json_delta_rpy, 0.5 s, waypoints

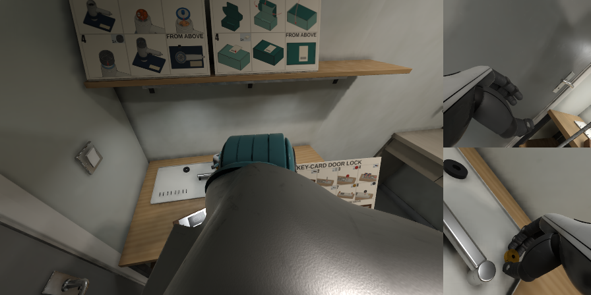R 224 -696 839, 0 -1 -100, 61 -79 1, 20, tips 15 28 124, 24 63 125, 6 62 125. L 117 267 950, 34 -92 -18, -94 -35 -1, 38, tips 15 -20 124, 21 -74 125, 4 -74 125. Base. Head -76 40. Camera 43 -82 1556, 19 -74 -65, -97 -25 0

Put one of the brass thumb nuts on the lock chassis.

{"right": {"position": {"x": -0.3, "y": 4.6, "z": 27.2}, "rotation": {"roll": 0.4, "pitch": -0.2, "yaw": -0.3}, "grip": 0.03, "thumb": {"thumb_x": 2.0, "thumb_y": 16.2, "thumb_z": -5.0}, "index": {"index_x": -1.3, "index_y": -6.6, "index_z": -2.5}, "middle": {"middle_x": 0.0, "middle_y": -5.2, "middle_z": -2.7}}, "left": {"position": {"x": 0.0, "y": -0.1, "z": 0.0}, "thumb": {"thumb_x": 0.0, "thumb_y": 0.7, "thumb_z": 0.2}, "index": {"index_x": 0.0, "index_y": -0.2, "index_z": 0.0}, "middle": {"middle_x": -0.1, "middle_y": -0.3, "middle_z": 0.1}}, "base": {"forward": 0.0, "left": 0.6, "turn_left": 0.0}}
